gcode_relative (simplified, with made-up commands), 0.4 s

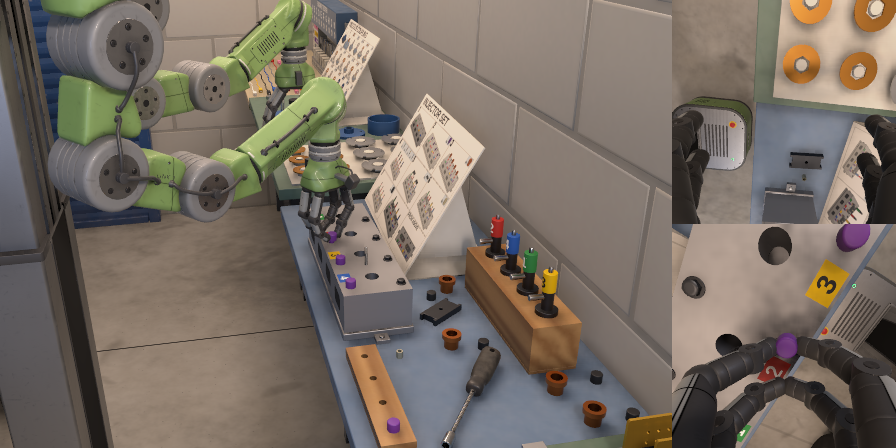R 410 63 105, 0 1 -100, -87 -50 -1, 11, tips 18 -11 146, 18 16 146, -18 5 143, -18 -5 143. L 415 483 199, 0 0 -100, 100 9 0, 126, tips 18 74 147, 18 -74 147, -18 -74 147, -18 74 147. Base. Camera 199 -1192 682, 16 90 -41, 98 -19 -2

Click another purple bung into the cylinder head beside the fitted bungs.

T1 G91 G1 X-1.4 Y-0.9 Z-8.4 A0.0 B0.0 C0.0 S0.0
